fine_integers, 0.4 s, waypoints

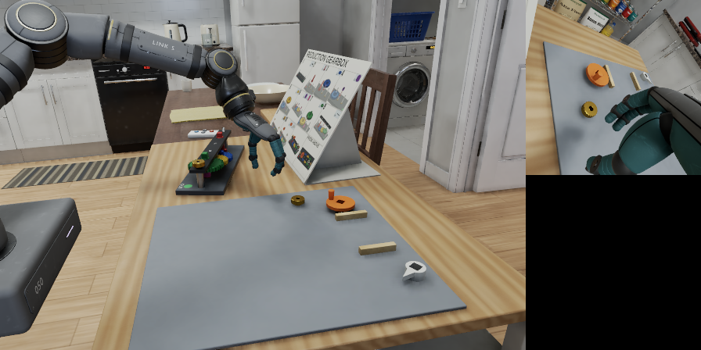R 557 163 82, -1 0 -100, 61 -79 -1, 42, tips 13 12 105, 20 67 105, 6 67 106. Base. Camera 437 -544 363, 15 91 -39, 98 -18 -4
55670,16259,8152,-29692,-10193,181,4225,1260,1212,10465,2025,6694,10530,562,6700,10570,0,0,0

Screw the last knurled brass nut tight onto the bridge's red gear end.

61433,12541,5086,-27152,-15768,-8,4246,1213,1187,10492,2024,6686,10532,562,6706,10566,-1,-2,0
